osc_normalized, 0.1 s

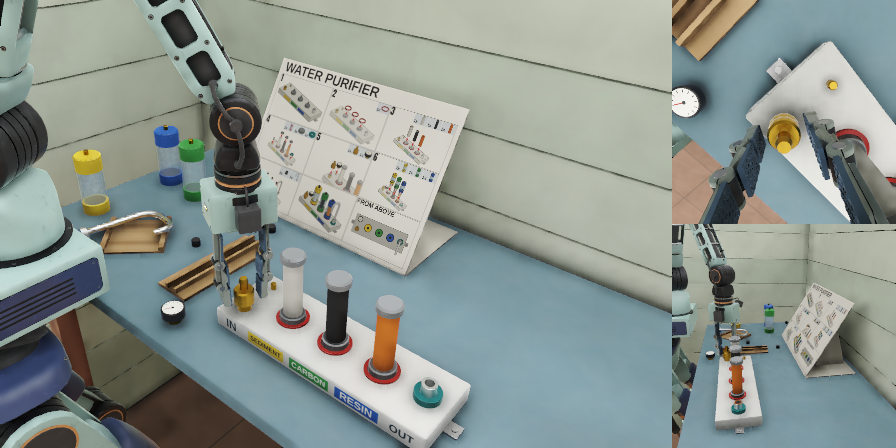R 246 -228 914, 0 0 -100, 90 -44 0, 44. Base. Camera -239 -770 1471, 68 52 -52, 63 -78 4

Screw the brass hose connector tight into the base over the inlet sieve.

[0.000, 0.000, 0.000, 0.000, 0.000, 0.302, 0.36, 0.000, 0.000, 0.000]
